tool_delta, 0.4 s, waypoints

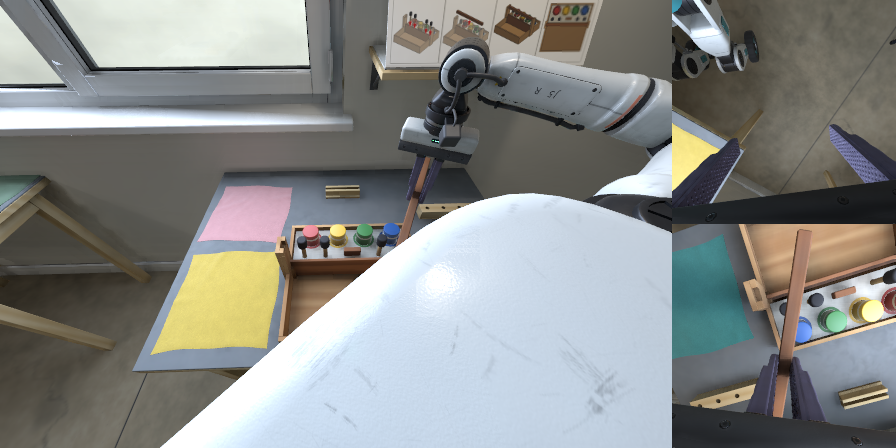R 190 363 392, 0 100 0, -92 0 40, 17. L -457 292 -124, 0 100 0, -74 0 -67, 128. Base. Head -42 50. Camera 553, 0 77 64, 100 0 0

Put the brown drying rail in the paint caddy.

R568544499500500555483 B500500500
